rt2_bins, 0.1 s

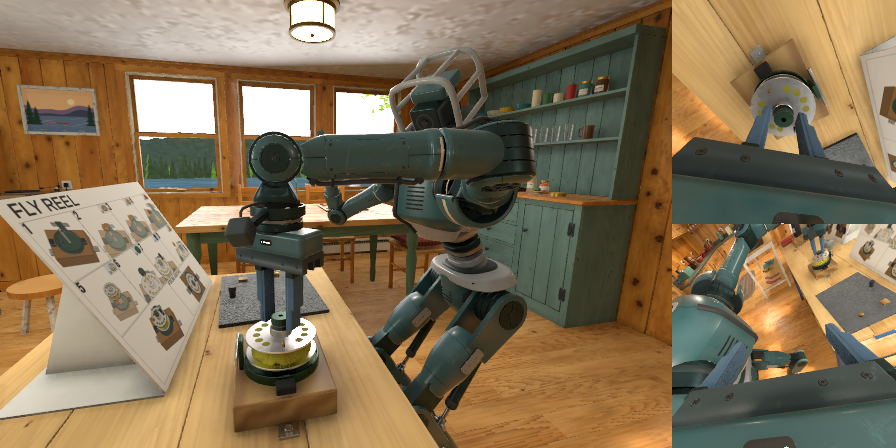R 291 -157 287, -4 90 -43, 97 -7 -23, 110. L 526 452 105, 1 0 -100, 72 -69 1, 34. Base. Camera 547 861 305, -23 -96 -18, -97 23 1

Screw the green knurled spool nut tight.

0 128 128 128 128 128 128 0 128 128 128 126 129 169 176 128 128 128
